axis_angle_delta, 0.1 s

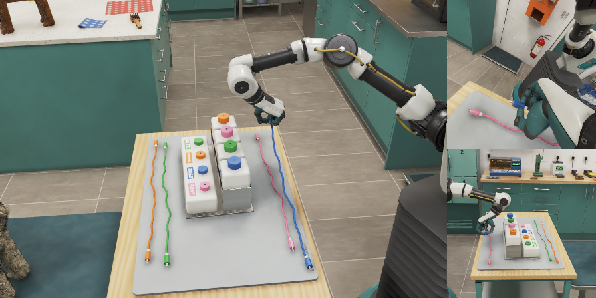R 428 -495 977, -6 -19 -98, -94 35 -2, 1, tips 18 34 106, 19 56 109, 7 45 63, -10 43 56, -22 41 51. Base. Camera 1056 600 1741, -32 -76 -57, -91 40 -3

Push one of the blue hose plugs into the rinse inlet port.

position: 0.7 0.6 2.3; rotation: 0.43 -0.85 -0.32 7.1; gripper: 0.0; thumb: 0.3 2.4 -1.6; index: 0.6 -2.8 -2.3; middle: 0.0 0.0 0.0; ring: 0.0 0.0 0.0; little: 0.1 -0.1 0.1
base: 0.0 0.0 0.0
